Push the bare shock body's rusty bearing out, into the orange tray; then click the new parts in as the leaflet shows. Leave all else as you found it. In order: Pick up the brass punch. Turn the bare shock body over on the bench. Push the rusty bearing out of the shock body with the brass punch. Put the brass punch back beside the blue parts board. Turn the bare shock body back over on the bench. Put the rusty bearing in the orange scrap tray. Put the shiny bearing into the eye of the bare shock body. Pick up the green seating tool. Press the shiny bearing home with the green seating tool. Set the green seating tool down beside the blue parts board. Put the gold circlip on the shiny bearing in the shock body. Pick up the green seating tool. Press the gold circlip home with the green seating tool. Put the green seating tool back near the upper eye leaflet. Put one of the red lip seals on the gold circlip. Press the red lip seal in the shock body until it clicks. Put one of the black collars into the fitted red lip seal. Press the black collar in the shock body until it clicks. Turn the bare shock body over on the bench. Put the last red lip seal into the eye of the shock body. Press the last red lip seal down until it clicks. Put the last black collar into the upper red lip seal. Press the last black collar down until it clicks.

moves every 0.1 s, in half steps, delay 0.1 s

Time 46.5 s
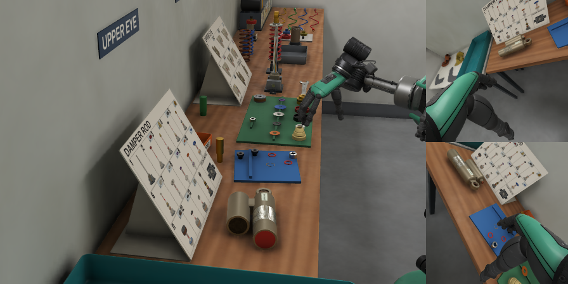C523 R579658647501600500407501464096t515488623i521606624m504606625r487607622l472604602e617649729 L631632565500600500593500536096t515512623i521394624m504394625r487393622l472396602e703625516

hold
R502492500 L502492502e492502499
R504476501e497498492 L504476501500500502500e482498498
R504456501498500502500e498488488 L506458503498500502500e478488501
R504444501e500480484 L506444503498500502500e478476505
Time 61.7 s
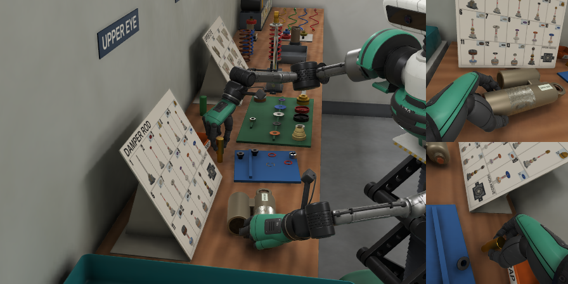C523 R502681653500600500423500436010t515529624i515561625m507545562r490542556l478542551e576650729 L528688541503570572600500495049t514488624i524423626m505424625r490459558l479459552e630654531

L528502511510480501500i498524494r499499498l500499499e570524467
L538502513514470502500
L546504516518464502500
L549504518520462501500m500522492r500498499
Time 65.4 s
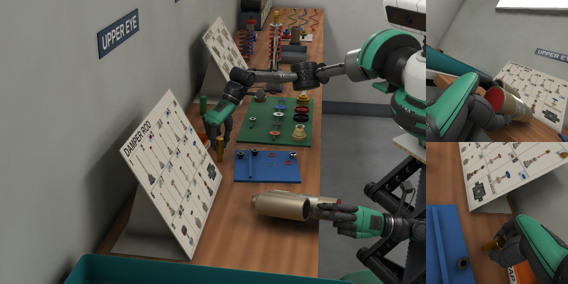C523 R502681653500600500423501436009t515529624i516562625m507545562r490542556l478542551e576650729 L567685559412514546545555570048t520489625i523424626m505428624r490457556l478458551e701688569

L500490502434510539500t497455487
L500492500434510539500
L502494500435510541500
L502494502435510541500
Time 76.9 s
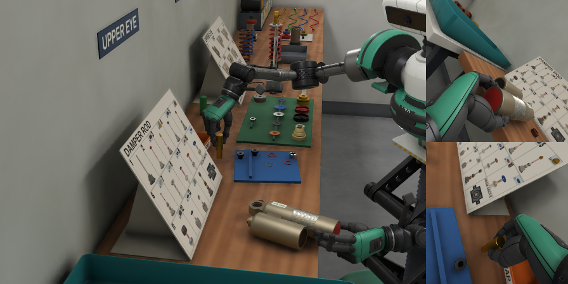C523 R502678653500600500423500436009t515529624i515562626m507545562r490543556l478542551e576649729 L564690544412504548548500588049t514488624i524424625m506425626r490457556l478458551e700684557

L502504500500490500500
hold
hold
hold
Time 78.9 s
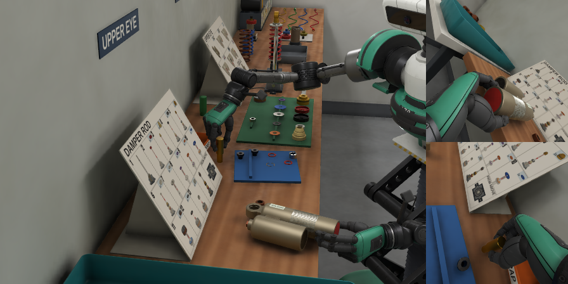C523 R502682653498600498424498436014t513526624i515565626m507545562r490543556l478542551e577650730 L564690543410504544544500590049t515488624i524424625m507425626r490457556l478458551e700687562

Rt501496500r500497504l501497503
Rt501499500m499499508r500498506l501498505
Rm499499507r500499503l500499503
R500494500t501501500m500500503r500500502l500500502
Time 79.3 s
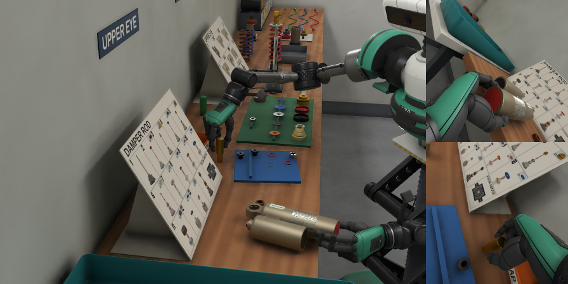C523 R502681653498600498424497436019t514523624i515571626m506543569r490541562l479539556e577650730 L564690543410504543544500590049t515488624i524424625m507425626r490457556l478458551e699687562

R502490500m500500503r500500502l500500502
R500478500m500500503
R500462500r500500502
R503448494r500500502l501500502
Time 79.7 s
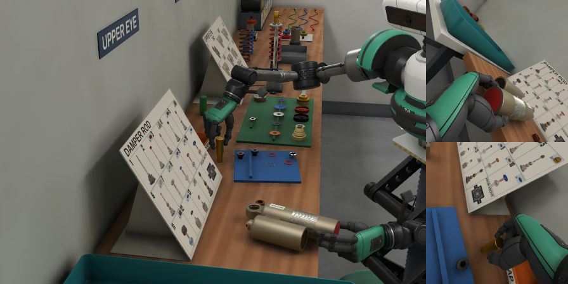C523 R502679653498600498423498436019t515523624i515571626m506543573r490541563l478539557e577650730 L564690543410504543544500590049t515488624i524424625m507425626r490457556l478458551e699687562

R508440483m500501501r500500502
R514442464r500500502
R521450443l500500501
R528466420e470494451
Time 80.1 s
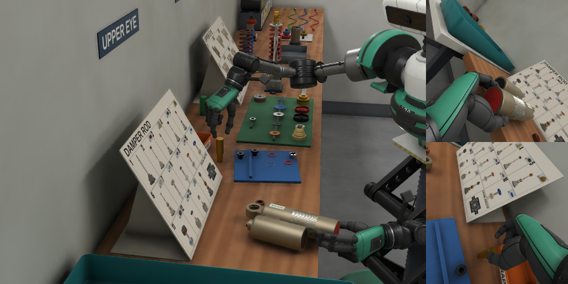C523 R505667646498600498423498436019t515523624i515571626m506544574r490540566l479539559e573647726 L564690543410504543543500590049t515488624i524424625m507425626r490457556l478458551e699687562

R536480401e468498440
R538492390502500498500e467502430
R542502388
R540512388 Lt504457487
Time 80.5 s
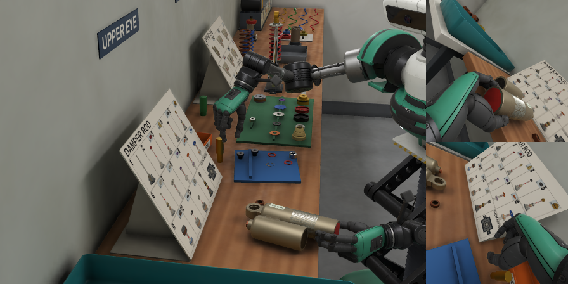C523 R512665626500600499423499436019t515523624i515571626m506544574r490540566l479539560e566648712 L564690543410504543544500590049t515488624i524424625m507425626r490457556l478458551e699687562

R540520390
R539530392
R537538394
R537544396500500500500 L502504500500500500500
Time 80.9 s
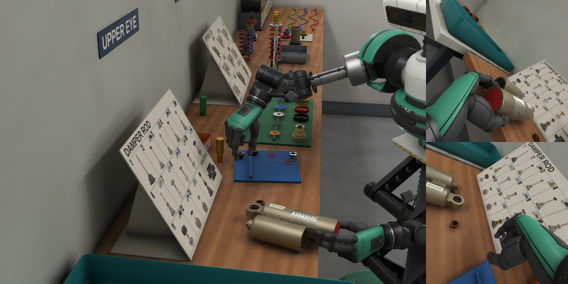C523 R520670604500600499423499436019t515523624i515571626m506544574r490540566l479539560e564651696 L564690543410504543544500590049t515488624i524424625m507425626r490457556l478458551e699687562

R538546400
R533544413e506508433
R526542432
R515534456
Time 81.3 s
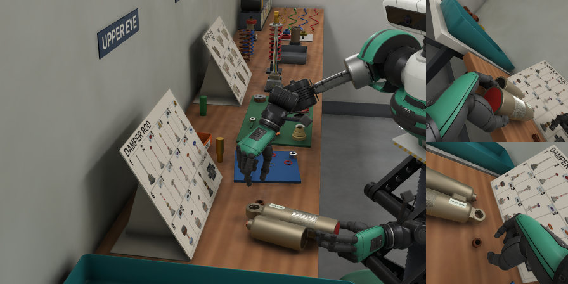C523 R527679587500600500423500436019t515523624i515571626m506544574r490540566l479539560e565653682 L564690543410504543543500590049t515488624i524424625m507425626r490457556l478458551e699687563

R509526479500500500500
R503514494
hold
hold
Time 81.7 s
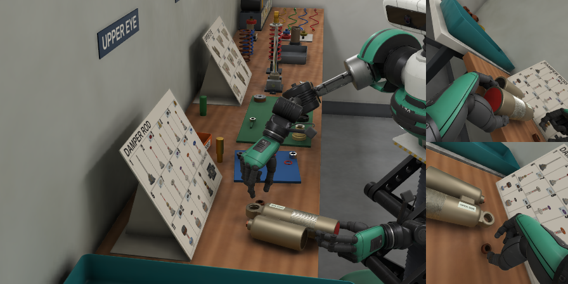C523 R528683584500600500423500436019t515523624i515571626m506544574r490540566l479539560e566654680 L564690543410504543543500590049t515488624i524424625m507425626r490457556l478458551e699687563

hold
R500504500
R500510500
R500520502
R502526504
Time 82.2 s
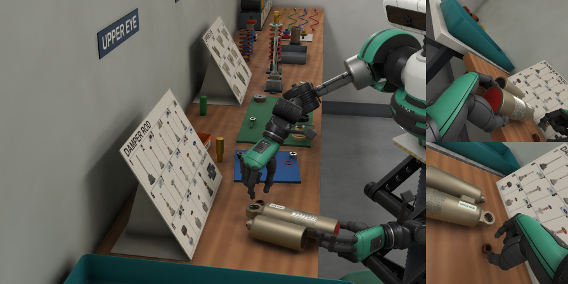C523 R528684584500600500423500436019t515523624i515571626m506544574r490540566l479539560e566655680 L564690543410504543543500590049t515488624i524424625m507425626r490457556l478458551e699687563

R502532502
R502530500
R500526500
R500518500
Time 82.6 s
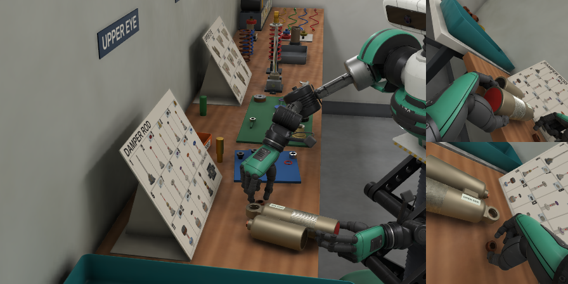C523 R528690584500600500423500436019t515523624i515571626m506544574r490540566l479539560e567657681 L564690543410504543543500590049t515488624i524424625m507425626r490457556l478458551e699687563

R500510500
R502508500502500500500
Ri500500499
hold
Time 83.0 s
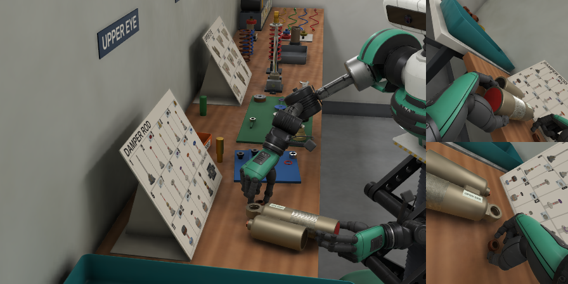C523 R528692584500600500423500436019t515523624i515571626m506544574r490540566l479539560e568658681 L564690543410504543543500590049t515488624i524424625m507425626r490457556l478458551e699687563

Rt500499500
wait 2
R500500500t501500500
R502494500t501506499i501495499m500500499r500500499l500500499
Rt501512498i501488498m500500497r500500497l501500497
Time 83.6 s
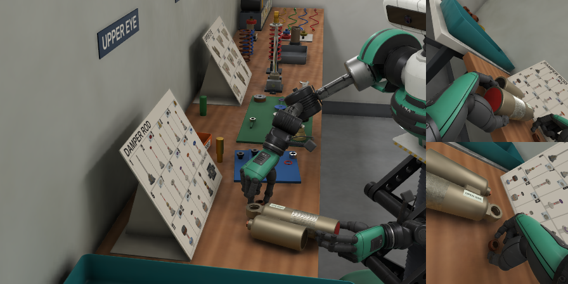C523 R528692584500600501423500436018t515524624i515571625m506544574r490540566l479539560e568658681 L564690543410504543543500590049t515488624i524424625m507425626r490457556l478458551e699687563

Rt501516496i501485496
Rt501513497i501488497m500500497r500500497l501501497
Rt501512497i501488497m500500497r500500497l501501497
R500498500t501510498i502491498m500500497
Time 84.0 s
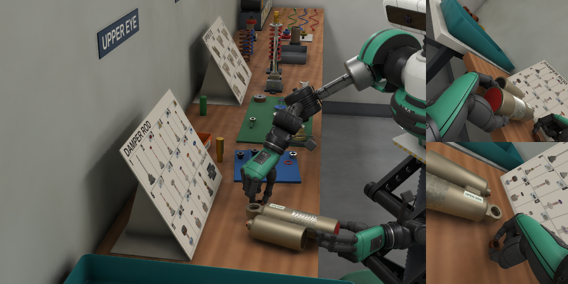C523 R528691584500600500423500436008t515530623i516564624m506544571r490540563l479539557e568658681 L564690543410504543543500590049t515488624i524424625m507425626r490457556l478458551e699687563

Rt501505499i501496499m500500497r500500497l500500498
Rt500503500i500498500m500500497l500500498
R500494500t500503499m500500497r500501497l500500498
R500488500t500505499i500495499m500500497l500501498
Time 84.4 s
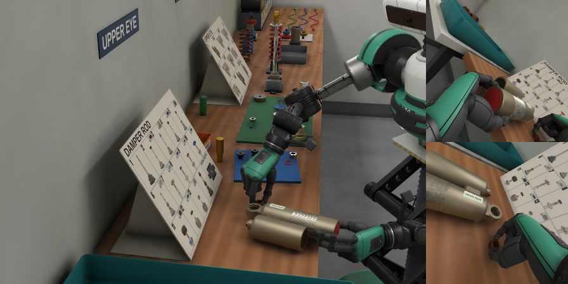C523 R528691584500600500423500436009t515530624i516565625m506544566r490540559l479540553e568658681 L564690543410504543543500590049t515488624i524424625m507425626r490457556l478458551e699687563

R499476506i501494499m500501498 Lt505456487m499518494
R494464519r500501499l500501499
R487454540500502500500i501494499
R478450563t500506499r499501499e486480552
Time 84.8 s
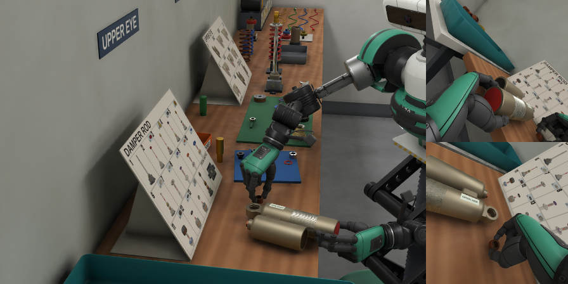C523 R528686586500600500423500436010t515530624i516565625m507545564r490542557l478541552e566656684 L564690543410504543543500590049t515488624i524424625m506425626r490457556l478458551e699687563

R470448584500502500500e489478570
R466448599500502500500t501507498i501493498
R465450605500504500500t501509498i501491498m500500499r500501499
R465450605t501511497i501489497
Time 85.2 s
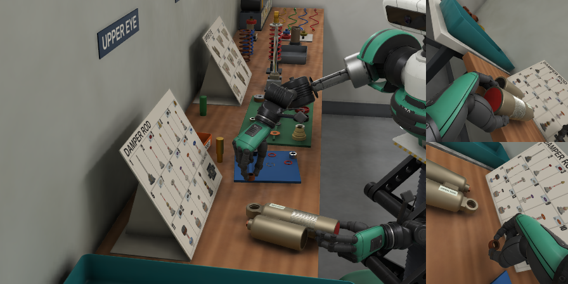C523 R522677601499600500422500437009t515530624i516564625m507545564r490542557l478541552e565653695 L564690543410504544544500590049t515488624i524424625m506425626r490457556l478458551e699687562

R463454606t501512497i501488497
R461458606502502498500t501510497i501490497l500501499
R457468606502504498500t501506499i501494499
R453478605500504500500e517478566
